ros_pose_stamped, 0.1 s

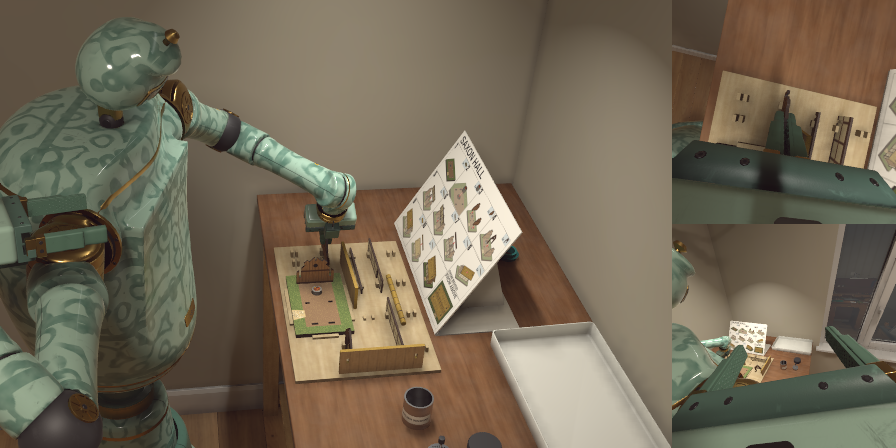R 108 -295 624, 84 53 -8, 53 -82 20, 110. L 340 478 73, -11 40 -91, 96 27 0, 3. Base. Camera 500 -1187 1276, -7 82 -57, 99 11 5
right_pose: {position: {x: 0.1078, y: -0.2955, z: 0.6243}, orientation: {x: -0.680, y: -0.275, z: -0.669, w: 0.119}}
right_gripper: {position: 0.1100}
left_pose: {position: {x: 0.3402, y: 0.4776, z: 0.0728}, orientation: {x: -0.590, y: -0.778, z: -0.131, w: 0.170}}
left_gripper: {position: 0.0035}
base: {forward: 0.0000, left: 0.0000, turn_left: 0.000}

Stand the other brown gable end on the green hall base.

right_pose: {position: {x: 0.1079, y: -0.2955, z: 0.6243}, orientation: {x: -0.680, y: -0.275, z: -0.669, w: 0.119}}
left_pose: {position: {x: 0.3404, y: 0.4776, z: 0.0795}, orientation: {x: -0.590, y: -0.778, z: -0.132, w: 0.170}}
left_gripper: {position: 0.0004}
base: {forward: 0.0002, left: 0.0000, turn_left: 0.000}
